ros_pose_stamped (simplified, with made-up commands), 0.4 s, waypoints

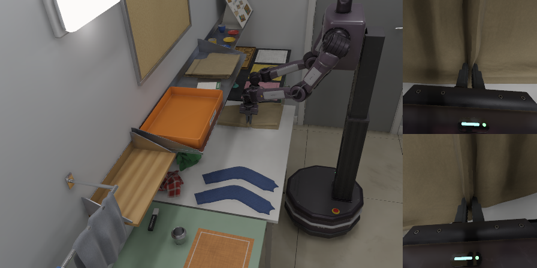R 518 -129 18, 0 0 -100, 100 0 0, 8. L 517 63 17, 0 0 -100, -100 0 0, 7. Base. Camera 156 1899 1324, 28 -75 -59, -95 -29 -8
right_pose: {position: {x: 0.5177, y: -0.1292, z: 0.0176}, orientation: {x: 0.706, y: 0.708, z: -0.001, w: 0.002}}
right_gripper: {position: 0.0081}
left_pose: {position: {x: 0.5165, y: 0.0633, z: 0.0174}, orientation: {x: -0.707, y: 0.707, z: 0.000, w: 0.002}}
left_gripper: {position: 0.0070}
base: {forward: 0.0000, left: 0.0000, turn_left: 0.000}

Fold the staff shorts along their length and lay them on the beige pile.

right_pose: {position: {x: 0.5174, y: -0.1304, z: 0.0211}, orientation: {x: 0.706, y: 0.708, z: -0.003, w: 0.002}}
right_gripper: {position: 0.0063}
left_pose: {position: {x: 0.5157, y: 0.0636, z: 0.0209}, orientation: {x: -0.708, y: 0.707, z: 0.001, w: 0.002}}
left_gripper: {position: 0.0062}
